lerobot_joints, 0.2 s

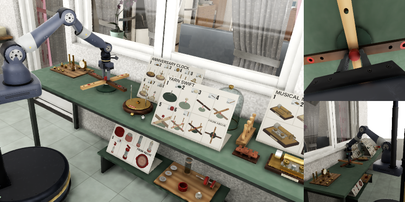R joints 0 65 59 0 56 -15, 639 -6 819, 0 -1 -100, 26 -97 1, 34. Torso joints 518. Base. Camera -241 -1583 1529, 58 69 -44, 78 -62 6
{"j1.pos": 0.4, "j2.pos": 65.1, "j3.pos": 59.2, "j4.pos": -0.5, "j5.pos": 55.7, "j6.pos": -15.0, "grip.pos": 31, "t1.pos": 518.3, "forward.pos": 0.0, "left.pos": 0.0, "turn_left.pos": 0.0}

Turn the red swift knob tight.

{"j1.pos": 0.4, "j2.pos": 65.1, "j3.pos": 59.2, "j4.pos": -0.5, "j5.pos": 55.7, "j6.pos": -14.1, "grip.pos": 40, "t1.pos": 518.2, "forward.pos": 0.0, "left.pos": 0.2, "turn_left.pos": 0.0}
